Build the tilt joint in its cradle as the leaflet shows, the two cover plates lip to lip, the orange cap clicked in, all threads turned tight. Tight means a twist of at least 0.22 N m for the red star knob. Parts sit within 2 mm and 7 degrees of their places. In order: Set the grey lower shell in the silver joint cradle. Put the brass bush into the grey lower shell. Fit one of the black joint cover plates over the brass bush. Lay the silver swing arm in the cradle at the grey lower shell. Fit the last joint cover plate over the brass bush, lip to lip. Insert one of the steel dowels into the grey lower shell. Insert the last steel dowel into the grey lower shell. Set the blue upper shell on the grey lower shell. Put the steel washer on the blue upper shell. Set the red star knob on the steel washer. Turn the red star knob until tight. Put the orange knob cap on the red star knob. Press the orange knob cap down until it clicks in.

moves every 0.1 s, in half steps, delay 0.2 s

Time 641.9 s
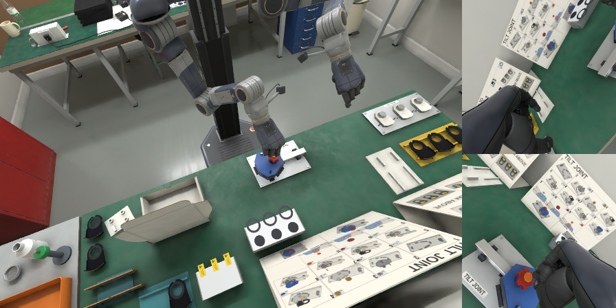C558 R516663351499600500554500416000t521544580i517551625m506543574r490540566l478539560e454660412 L579643386534594505485500599031t515485624i515421625m506456574r490460566l479461560e597597478

R426468519485500523500
R417478523485500527500
R423484523486500525500
R441490518488500519500
R464494512493500511500
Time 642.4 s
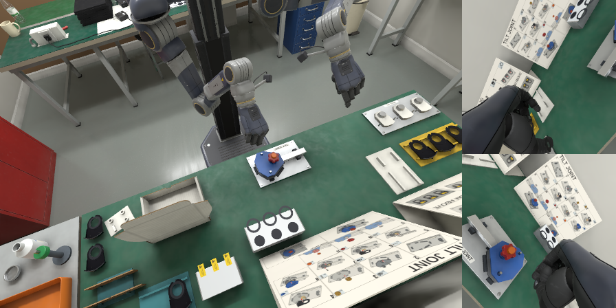C558 R498654355481597488554500416000t521544580i517548624m506543574r490540566l478539560e452661412 L579643386534594505485500599031t515485624i515421625m506456574r490460566l479461560e597597478

R482496505498500505500i500499500
hold
R498500501
hold
hold
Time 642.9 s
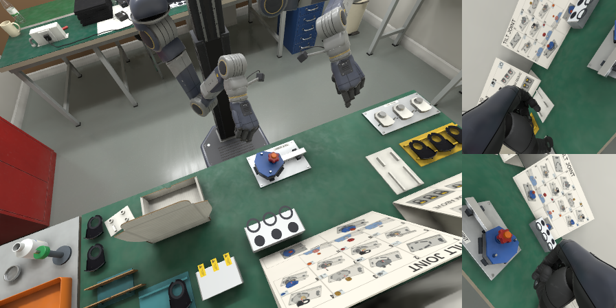C558 R491652357474595483554500416000t521544580i517548624m506543574r490540566l478539560e449662413 L579643386534594505485500599031t515485624i515421625m506456574r490460566l479461560e597597478

Ri500501500
Rt499501508i499509503m500500504r500500501
Rt498493528i499526505m499503521r500498513l500498505
Rt495470542i500545502m498523542r498510539l500501526
Rt495451533i503540499m499555543r497547553l497525545
Rt496453513i502529495m499551526r496564538l493555538
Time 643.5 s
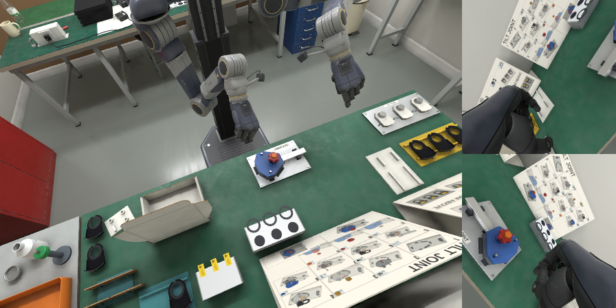C558 R492652357474595483554500416000t520541600i516566629m505544590r490538575l478537564e449662413 L579643386534594505485500599031t515485624i515421625m506456574r490460566l479461560e597597478

Rt499473500i502515496m500532507r500546514l494562513
Rt500488498i503508498m500516500r501521499l498536497
Rr501511498l501513495
Rl501506497
hold
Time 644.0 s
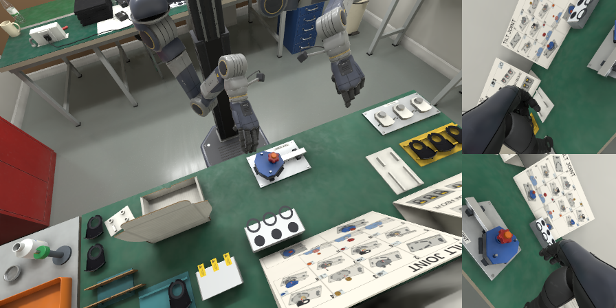C558 R492652357474595483554500416096t515489623i520604625m504603626r488601623l472599605e449662413 L579643386534594505485500599031t515485624i515421625m506456574r490460566l479461560e597597478

Ri500501500
hold
hold
hold
hold
